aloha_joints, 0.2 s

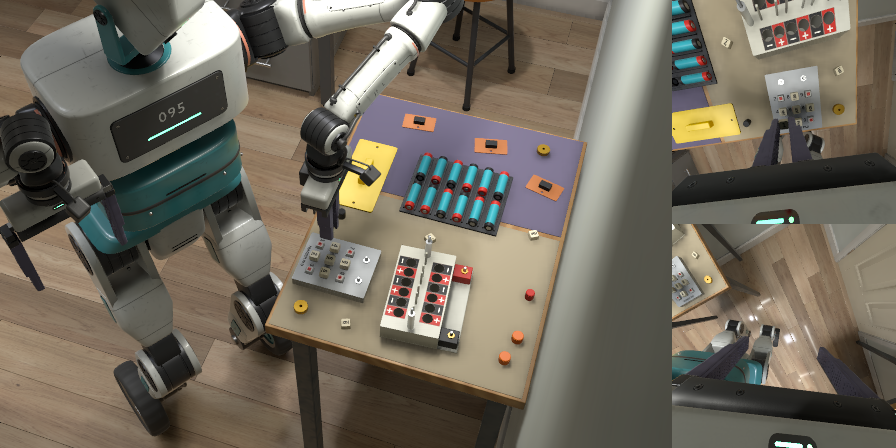R joints 128 63 -84 131 -49 107 -105, 259 -240 293, 0 0 -100, 0 -100 0, 128. L joints 119 47 -121 134 97 -70 114, 318 182 90, 0 1 -100, 55 -83 0, 17. Torso joints 348. Base. Camera 1114 -363 1384, -49 35 -80, 59 80 -2
[2.069, 0.820, -2.120, 2.343, 1.698, -1.227, 1.994, 0.13, 2.234, 1.104, -1.458, 2.285, -0.856, 1.874, -1.828, 1.00, 0.348, 0.000, 0.000, 0.000]

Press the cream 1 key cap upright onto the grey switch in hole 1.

[2.060, 0.824, -2.122, 2.347, 1.691, -1.214, 2.014, 0.00, 2.234, 1.105, -1.458, 2.285, -0.856, 1.874, -1.829, 1.00, 0.348, 0.000, 0.000, 0.000]
